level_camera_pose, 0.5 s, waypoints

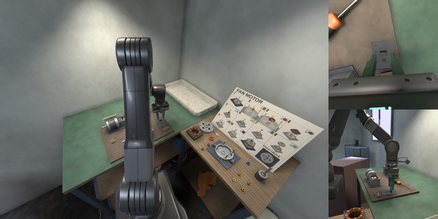R -28 620 626, -1 100 0, 93 1 36, 30. Camera 1528, 0 66 75, 100 0 0
R493655407499600500593501536030

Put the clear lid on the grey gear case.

R493661407500600500593500536030
